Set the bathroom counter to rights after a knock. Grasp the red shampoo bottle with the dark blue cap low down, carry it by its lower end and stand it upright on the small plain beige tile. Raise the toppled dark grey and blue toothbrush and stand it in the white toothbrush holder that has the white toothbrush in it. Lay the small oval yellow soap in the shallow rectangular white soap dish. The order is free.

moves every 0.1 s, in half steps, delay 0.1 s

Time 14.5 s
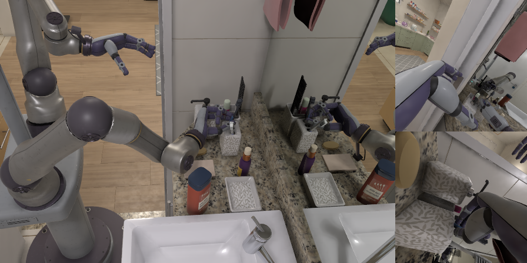C545 R536690449592514537466479592007t516534637i523557638m505558637r489527571 L463654477580536452444514418106t517512636i528385637m506384638r482384634

hold
Rt501508498i500495498
Rt500503499i500498499m500499499
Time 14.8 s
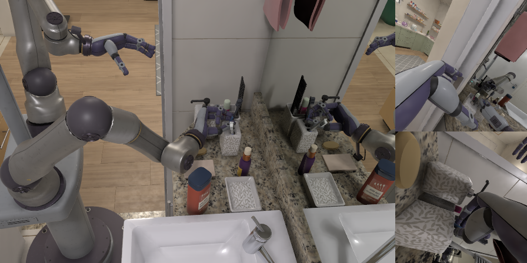C545 R536691449592515537466479592007t516534637i523557638m505558637r489527571 L463654477580536452444514418106t517512636i528385637m506384638r482384634

Rt500499500i500501500m500501500
Rt500499500i500501500m500502500
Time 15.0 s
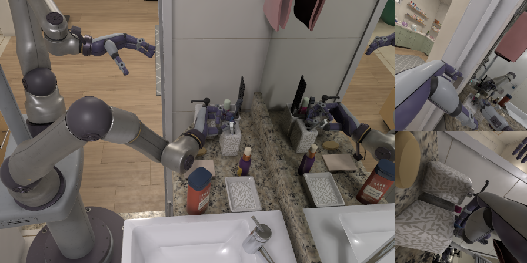C545 R536691449592515537466479592007t516534637i523557638m505558637r489527571 L463654477580536452444514418106t517512636i528385637m506384638r482384634

Rt500498500i500502500m500502500
Rt500498500i500502500m500503500
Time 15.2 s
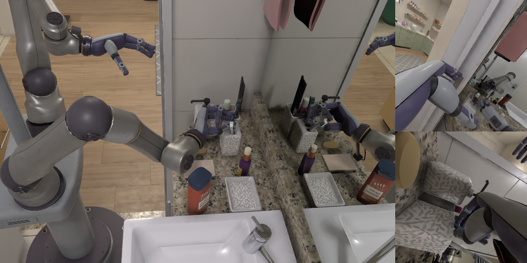C545 R536691449592515537466479592010t516533637i523558638m506560637r489527571 L463654477580536452444514418106t517512636i528385637m505384638r482384634

Rt500495500i501507500m500507500r500500503
Ri501512500m500509501r500501510
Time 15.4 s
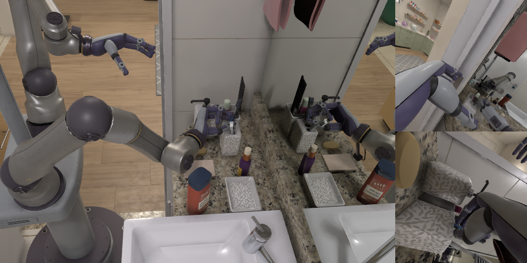C545 R536691449592515537466479592012t516532637i523559638m506561637r489527571 L463654477580536452444514418106t517512636i528385637m505384638r482384634

Rt501499500m500508501r500501510
Rt501502500r500502510
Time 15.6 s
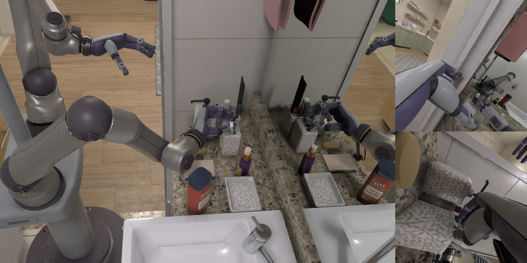C545 R536691449592515537466479592021t516529637i524565638m505567637r489527574 L463654477580536452444514418106t517512636i528385637m506384638r482384634

Rt501503500r500502508
R496496500r500502506
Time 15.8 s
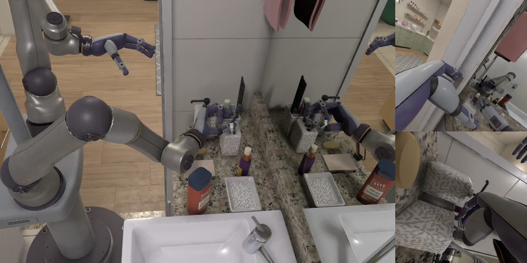C545 R536691449592515537466479592025t516529637i524571638m505571638r489528581 L463654477580536452444514418106t517512636i528385637m505384638r482384634

R487492499r500501504
R475486497t500501500r500501502
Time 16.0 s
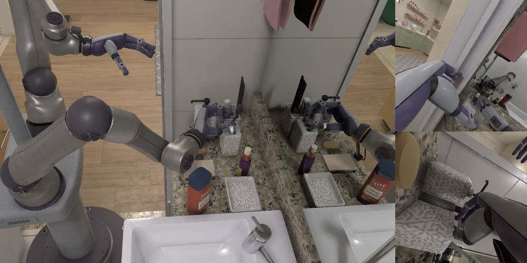C545 R536690449592515537466479592024t517531637i524571638m506571638r489530586 L463654477580536452444514418106t517512636i528385637m506384638r482384634

R467480494501504504500
R461478490503510512500
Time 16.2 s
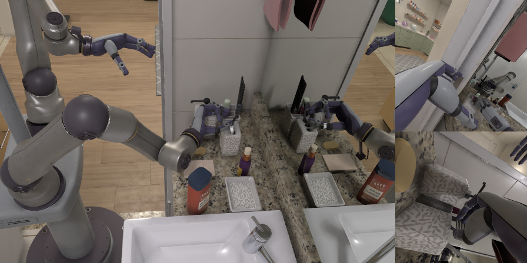C545 R533689449592515537466480592023t517531637i524571638m505571638r489530587 L463654477580536452444514418106t517512636i528385637m506384638r482384634

R458478487503516518500
R462486481505524528500
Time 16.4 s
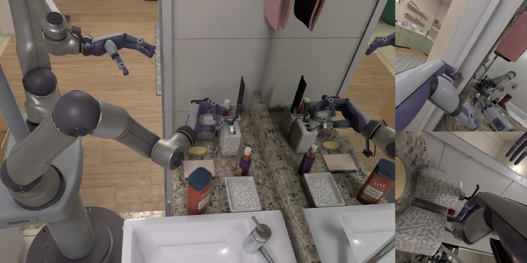C545 R529687448592518534470477593023t517532637i524571638m506571638r489531588 L463654477580536452444514418106t517512636i528385637m505384638r482384634

R467494477508532536500
R476504477511536539500
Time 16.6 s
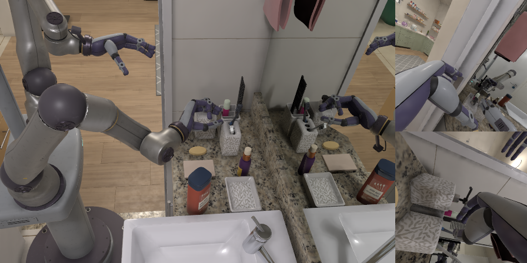C545 R525685445593526527481473594023t517532637i524571638m506571638r489531588 L463654477580536452444514418106t517512636i528385637m506384638r482384634

R483510479516538539500
R491516482519540536500
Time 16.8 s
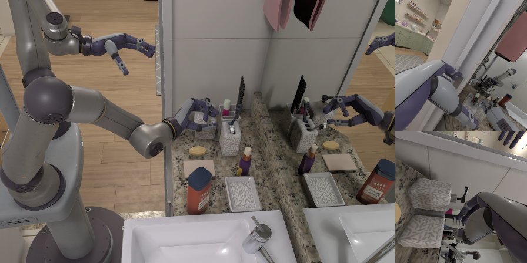C545 R522686442591539515498468595023t517532637i524571638m506571638r489531588 L463654477580536452444514418106t517512636i528385637m506384638r482384634

R495520487518540534500
R499522492519540531500
